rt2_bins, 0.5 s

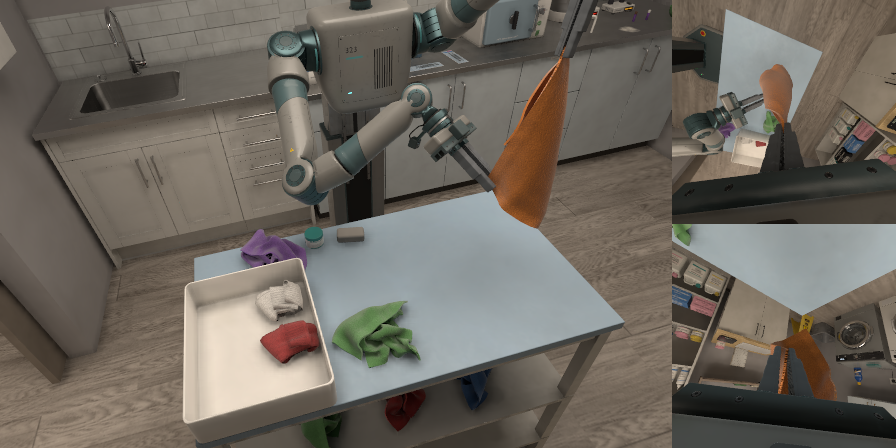R 669 112 1155, 70 44 -56, -53 85 0, 12. L 714 177 1461, 12 -23 -97, 89 46 0, 3. Base. Camera 1363 -399 1761, -74 15 -66, 26 96 -7

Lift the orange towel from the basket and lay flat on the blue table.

0 129 128 128 128 128 128 243 128 128 128 128 128 128 250 128 128 128
